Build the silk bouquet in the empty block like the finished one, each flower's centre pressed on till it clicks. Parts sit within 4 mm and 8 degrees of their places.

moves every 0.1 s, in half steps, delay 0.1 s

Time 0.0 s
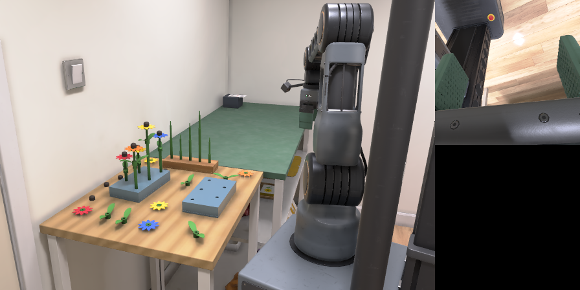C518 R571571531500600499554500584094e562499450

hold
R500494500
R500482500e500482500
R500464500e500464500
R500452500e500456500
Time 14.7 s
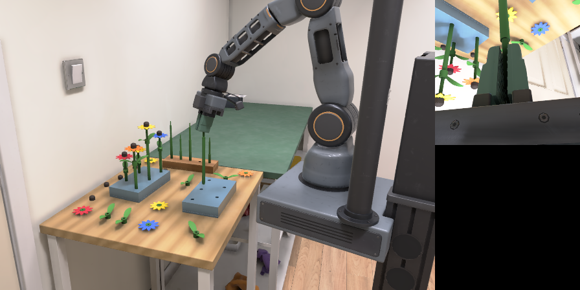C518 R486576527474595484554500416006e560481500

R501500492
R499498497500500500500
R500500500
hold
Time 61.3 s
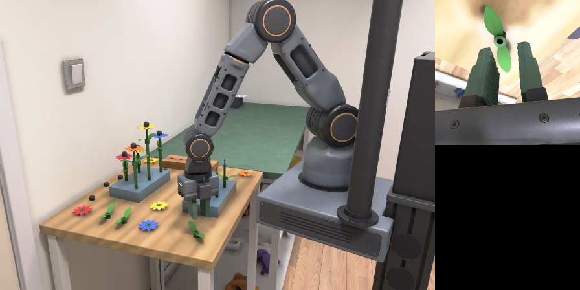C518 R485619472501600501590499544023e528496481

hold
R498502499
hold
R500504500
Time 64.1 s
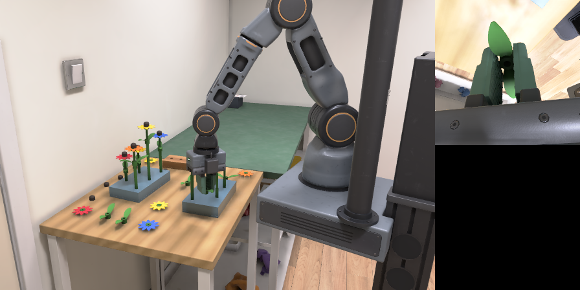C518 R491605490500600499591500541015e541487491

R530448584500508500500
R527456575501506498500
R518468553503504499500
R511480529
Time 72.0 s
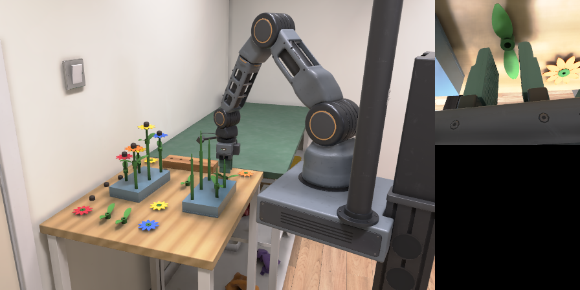C518 R506625564500600500521500598024e537502531

R500526500
R500516500
hold
hold
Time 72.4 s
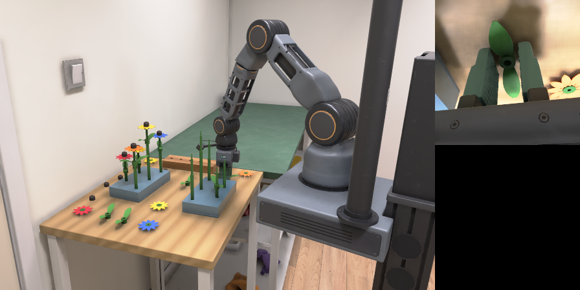C518 R506631564500600500521500598024e534506534

R500500500500500500491
hold
hold
hold
hold
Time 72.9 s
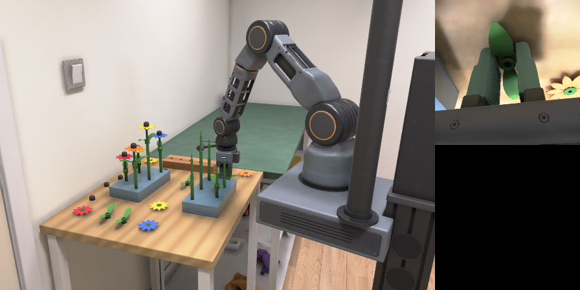C518 R506631564500600500521500598016e534507534

hold
hold
hold
R500484500
R501466498500502500500
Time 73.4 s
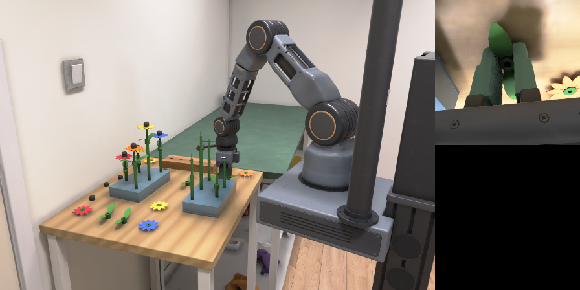C518 R506631564500600500521500598015e534507534

R508444490500514500500
R514428479500530500500
R516420467500544500500
R514420458498552499500
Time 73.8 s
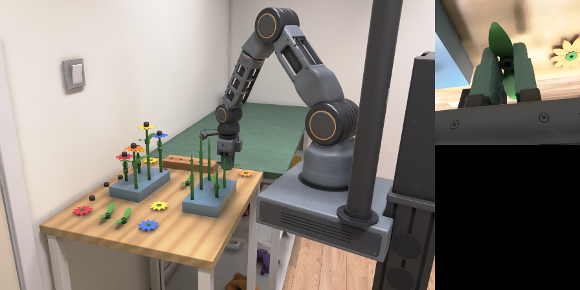C518 R508618561500600500535500594015e539498528

R511422451498560499500
R505428442500562500500
R497438435500562500500
R491444429498560499500
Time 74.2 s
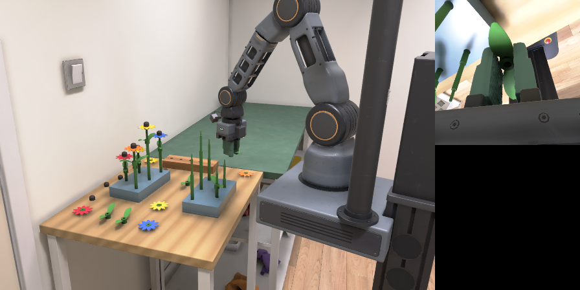C518 R510601549500600501572500569015e550487514

R482456424498554499500
R479466425498546499500
R482478443498530499500
R487488464500516500500
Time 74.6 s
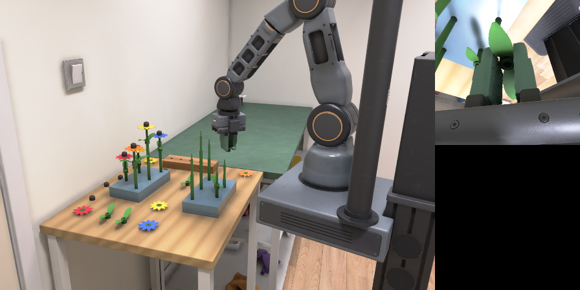C518 R506592534501600500593499538015e557483502

R491496482
R496498492498502499500
hold
hold
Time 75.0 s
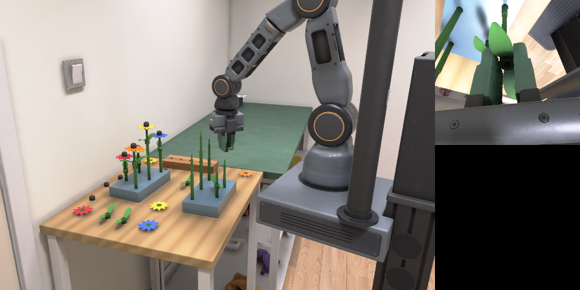C518 R505591530501600500594499533015e558482500

R498502499
R498506499499500502500
R498508499499500504500
R498510499499500504500
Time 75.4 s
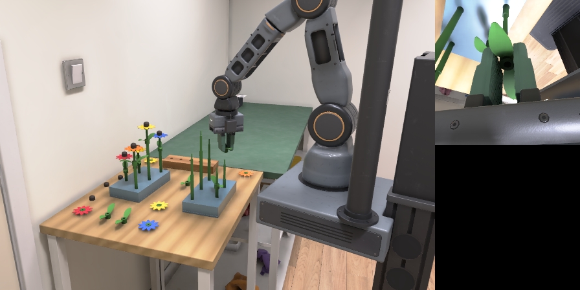C518 R505592530500600500594500533015e558482500

R498512499501500504500
R498512499501500504500
R498512499498500506500
R498512499495500507500
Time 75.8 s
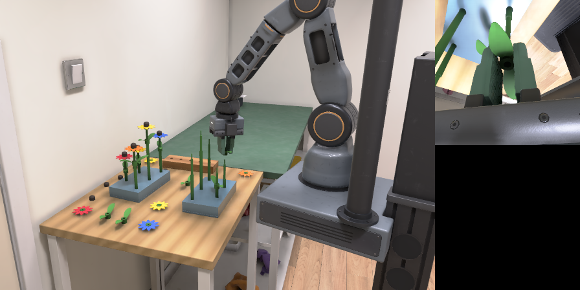C518 R504594530497600499594503533015e557482501

R498510499497500508500
R500510500498500506500
R500510500498500506500
R500512500
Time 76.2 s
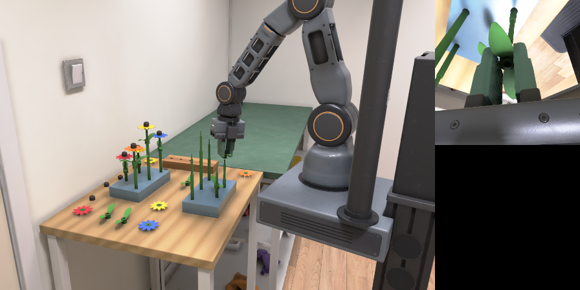C518 R504597530492600497594509533015e556483502

R500512500499500502500
R500510500
R500510500
R500510500
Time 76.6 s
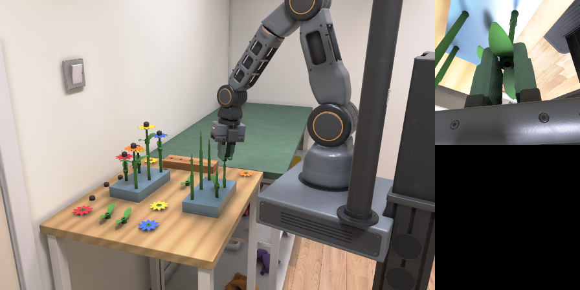C518 R504599530490599496594510533015e554483503

R500510500
R504508501
R506506502499500502500
R504508501497500508500
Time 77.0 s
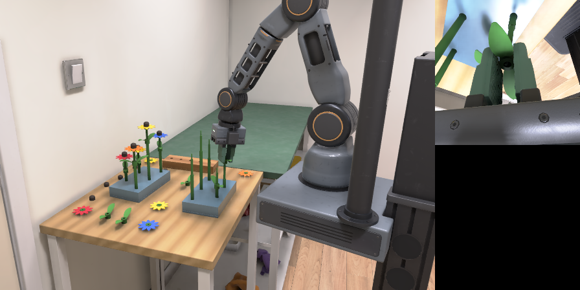C518 R505601530490599496594510533015e553484504

R502510501495500513500
R502510501495500515500
R501506503499500510500
R501504503501500504500
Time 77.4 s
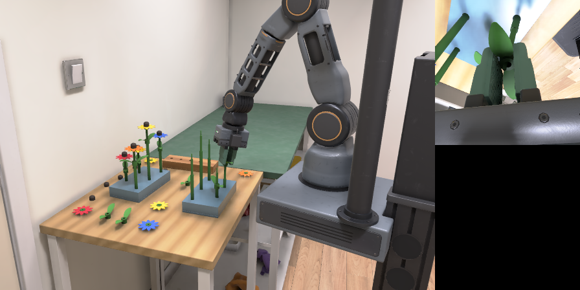C518 R505603530481598493593520532015e553484506

R500500500
hold
hold
R498502499500500494500
R496506499503500484500
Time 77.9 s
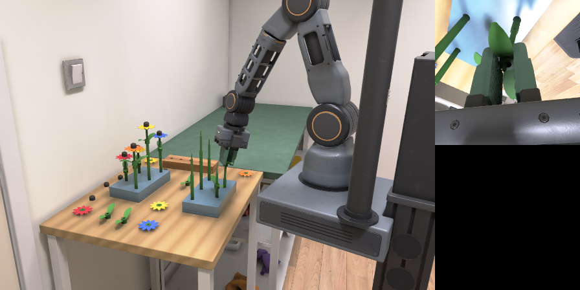C518 R505603530480598494592521532015e553484506

R497510497508500477500
R496512499508500475500
R496518499507500481500
R498528499504500489500
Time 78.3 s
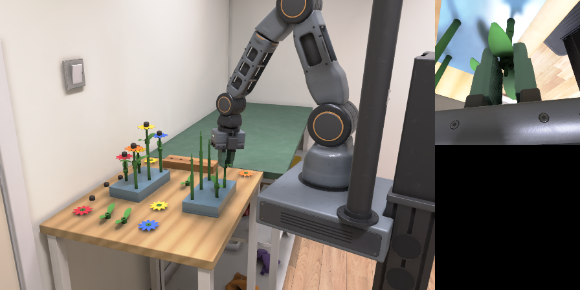C518 R504605530495600498594505533015e549486506

R498532499502500494500
R500532500
R500528500
R500520500500500500508
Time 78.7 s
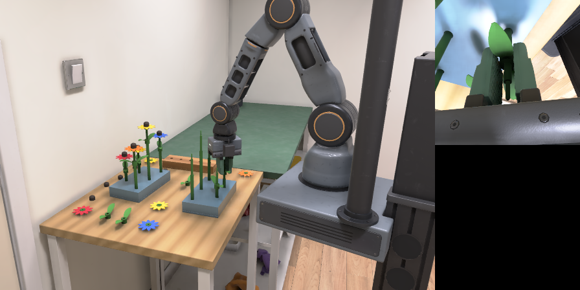C518 R504612530501600500594499533015e542489509

R500510500
hold
hold
hold
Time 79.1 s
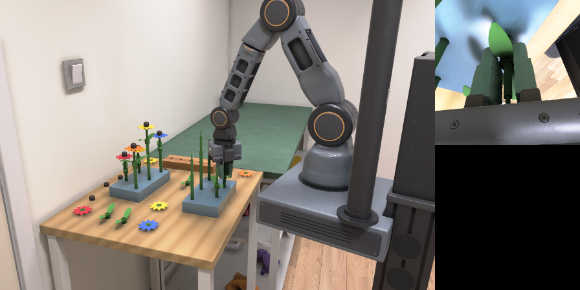C518 R504615530501600500594499533015e540490510

hold
hold
hold
R500486500
R500468500
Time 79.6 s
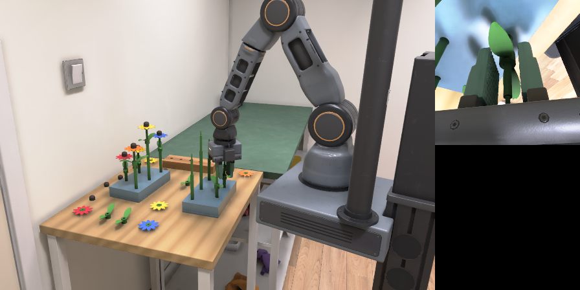C518 R504614530501600500594499533023e540490510

R500440500
R499420497
R497418484
R491428465500502500540
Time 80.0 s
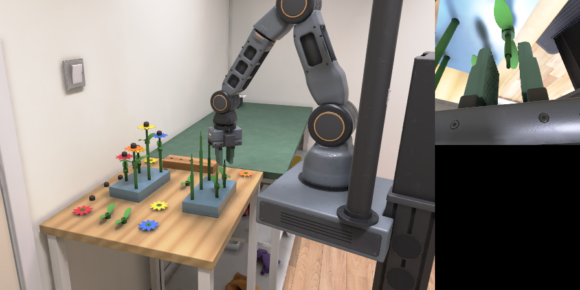C518 R504600529500600500594500533023e549485505

R475432443500504500540
R457434428500506500540
R434442435498506499540
R411452452498508499538
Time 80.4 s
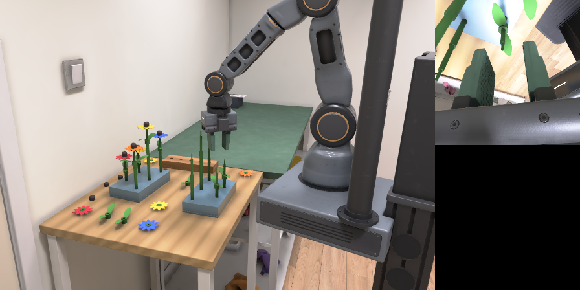C518 R497586517500600501595499530037e559481496

R394472476498508499500
R383492496500508500500
R385518509499508502500
R392542511499508502500
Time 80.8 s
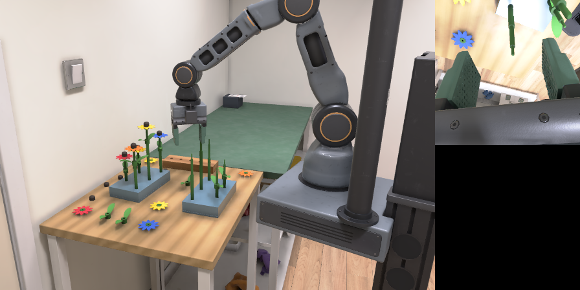C518 R474581513501600501597499524069e547485497

R411570507499508502500
R430592499499508502500
R453608494500508500500
R471614492500508500500
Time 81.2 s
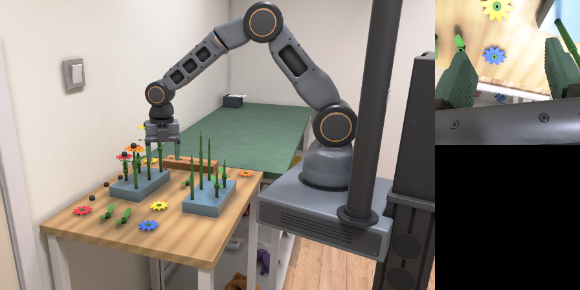C518 R457597513501600500598499518070e527496500

R484610492499506502500
R493600495501504503500
R499574497
R498546499
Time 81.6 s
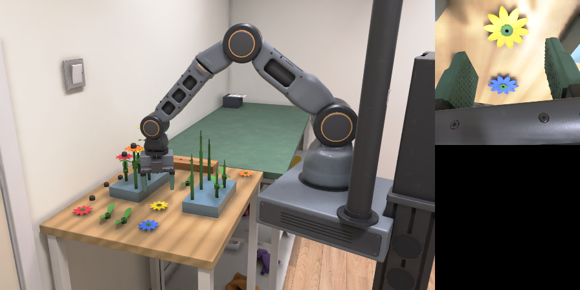C518 R454619512501600500599499514070e514509501

R500520500
hold
hold
hold
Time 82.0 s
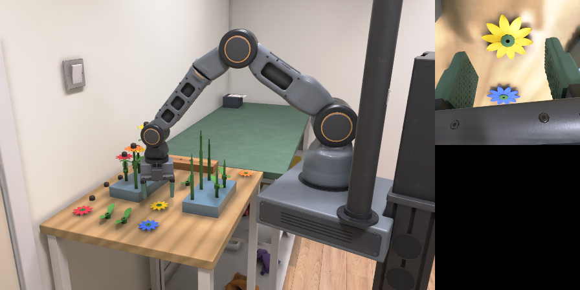C518 R454623511500600500599499514070e512512501

R499518502
R499534502
R502540501
R502536501
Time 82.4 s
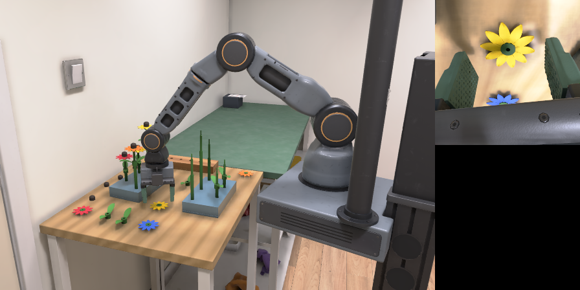C518 R453628512501600500599499514070e510514501

R500526500
R500514500
R498504499
R500502500
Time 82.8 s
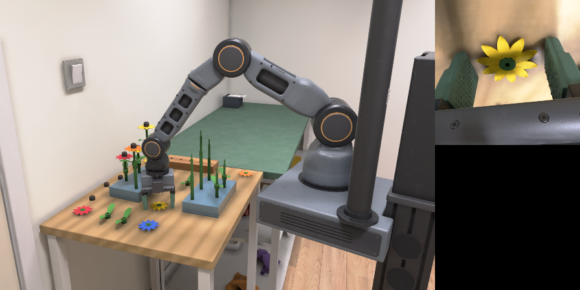C518 R454633512500600500599499514070e508518502

hold
R502500501498498499482
hold
R500500500500500500500
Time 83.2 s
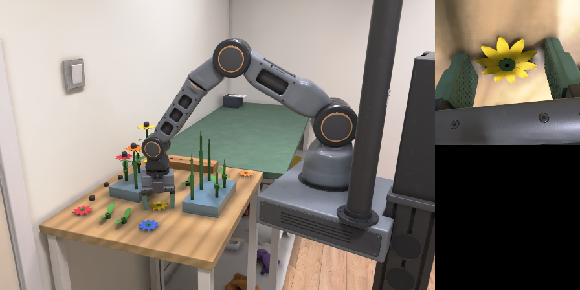C518 R454633512501600500599499515070e508518502

hold
hold
hold
hold
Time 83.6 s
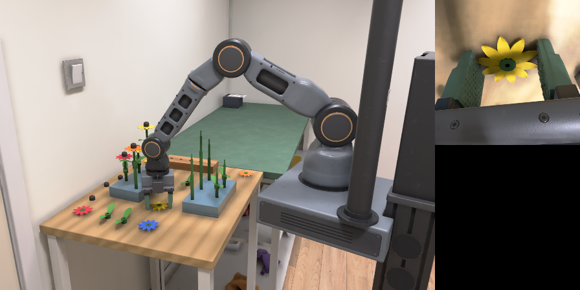C518 R454633512501600500599499515056e508518502

hold
R500484500500500500495
R501470496
R512460477
R526456454500496500500
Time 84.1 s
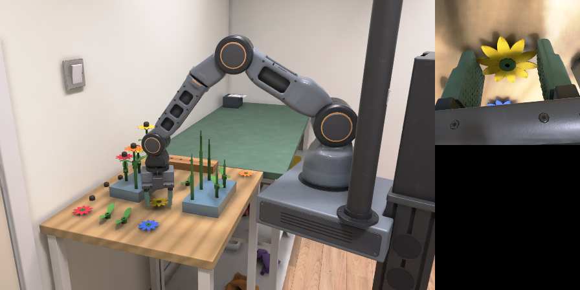C518 R454629511500600500599500515056e509516502

R542446434500492500500
R558438425500492500500
R568432431500490500500
R578428445498488499500
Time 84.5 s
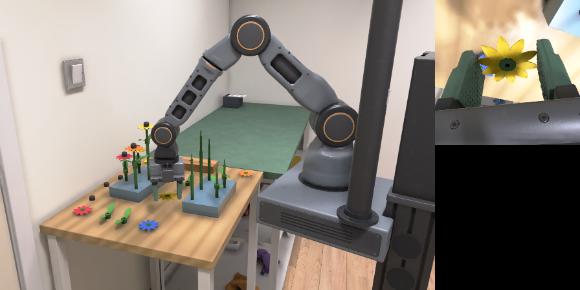C518 R464616497500600501598500520056e518504494

R588428473499488497500
R595432501499490497500
R591442538499492497500
R583452567501494498500
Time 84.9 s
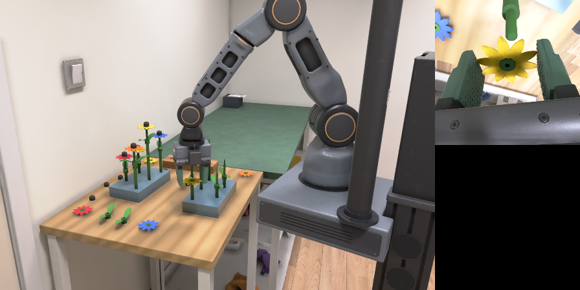C518 R483601493500600500596500528056e537489491

R569464583
R553476584
R535486565
R517494542
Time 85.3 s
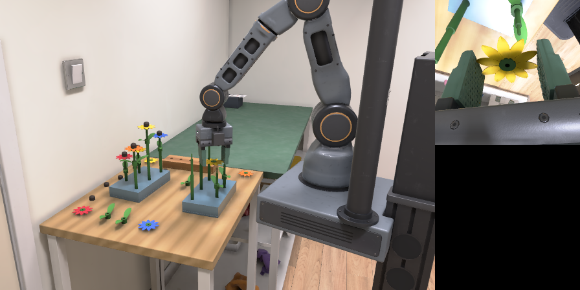C518 R496594509500600500595500530056e552483495

R507498522
R502500511500500500500
hold
hold
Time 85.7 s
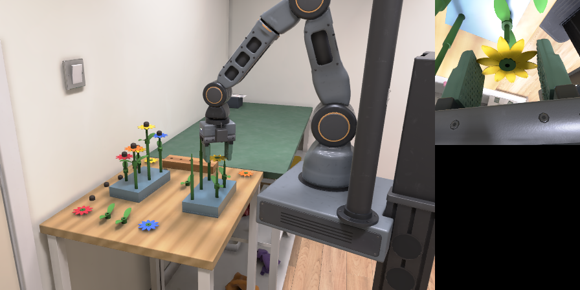C518 R498594513500600500595500530056e554482497

hold
R501502498
R501504496
R500508494
R500510494
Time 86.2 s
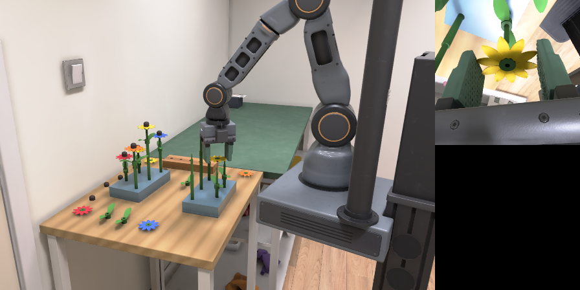C518 R498595513500600500595500530056e554483497

R499510496
R499510497
R499512497
R501512498
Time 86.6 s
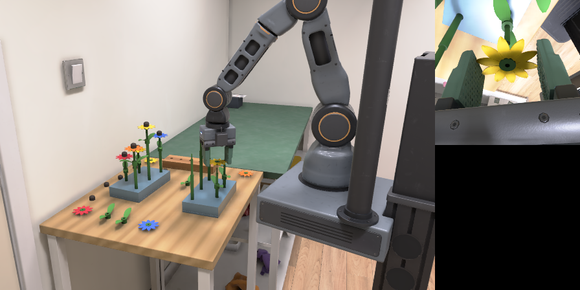C518 R498597512501600500595500530056e552483497

R501510498
R500510500
R500512500
R500512500
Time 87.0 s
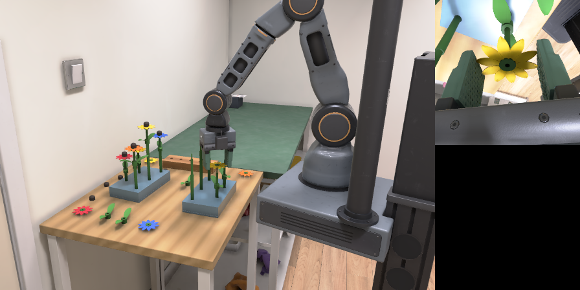C518 R498599512501600500595500530056e550484497

R500510500
R500510500
R500512500
R500512500
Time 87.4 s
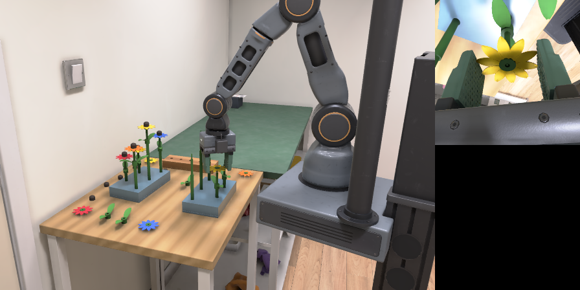C518 R498602512500600500595500530056e548484498

R500510500
hold
hold
R500500500500500500512
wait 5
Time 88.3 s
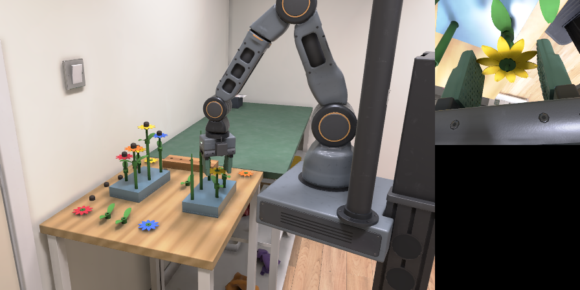C518 R498604512500600500595500530056e547485498

hold
hold
hold
hold
R499486502
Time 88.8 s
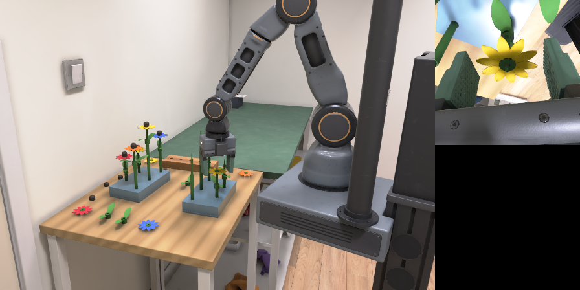C518 R498604512500600500595500530068e547485498

R499468502
R494442500502498501500
R483420500504494501460
R461410501506488502500
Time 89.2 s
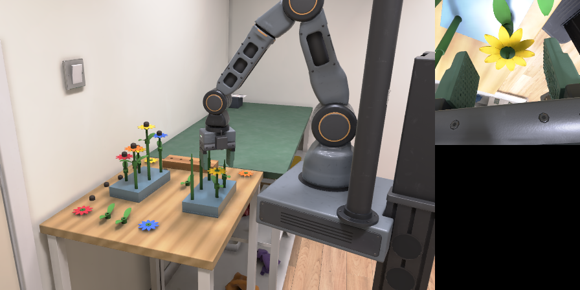C518 R498597512500600500595500530068e552483497

R438418502506486502500
R412442503506486502500
R396472506506486502500
R397496511506488502500
